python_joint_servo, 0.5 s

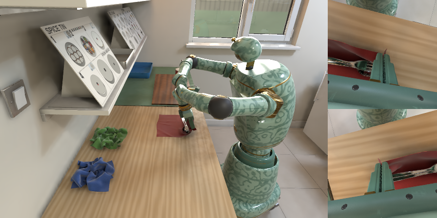R joints 118 15 -101 94 -94 105 -138, 457 -24 62, -36 0 -93, 0 100 0, 2. L joints 123 35 -108 106 151 -103 98, 458 142 57, -35 -1 -94, -1 100 -1, 2. Torso joints 151. Base. Camera 615 1111 676, 0 -88 -47, -100 -1 2
right.servo_j([2.067, 0.264, -1.756, 1.636, -1.635, 1.830, -2.411])
right.gripper.move(0.002)
left.servo_j([2.151, 0.604, -1.883, 1.843, 2.637, -1.798, 1.705])
left.gripper.move(0.002)
torso.move(0.151)
base.move(0.000, 0.000, 0.000)

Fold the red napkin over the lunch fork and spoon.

right.servo_j([2.066, 0.191, -1.805, 1.382, -1.559, 1.985, -2.668])
right.gripper.move(0.000)
left.servo_j([2.133, 0.513, -1.917, 1.603, 2.852, -1.955, 1.628])
left.gripper.move(0.005)
